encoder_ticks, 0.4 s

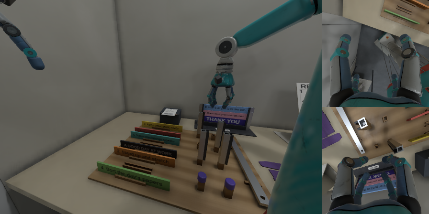R joints 52 118 -73 113 106 -65 45, 285 -575 181, -2 -2 -100, 79 -62 -1, 46, tips 0 -30 123, 29 0 123, 0 30 124, -29 0 123. L joints 101 27 -65 86 -78 100 -8, 418 6 325, 0 0 -100, 0 -100 0, 126, tips 0 73 123, 73 0 123, 0 -73 123, -73 0 123. Torso joints 453. Base. Head -46 17. Camera 142 -67 311, 66 -68 -30, -72 -70 0
2635,3389,1215,3329,3248,1307,2556,46,0,-30,123,29,0,123,0,30,124,-29,0,123,3196,2358,1311,3031,1157,3188,1957,126,0,73,123,73,0,123,0,-73,123,-73,0,123,453,0,0,2048,1526,2245

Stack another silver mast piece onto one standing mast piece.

2641,3357,1297,3558,3173,1288,3014,46,0,-30,123,30,0,123,0,29,124,-30,0,123,3196,2358,1311,3032,1157,3188,1957,126,0,73,123,73,0,123,0,-73,123,-73,0,123,453,0,0,2048,1526,2245
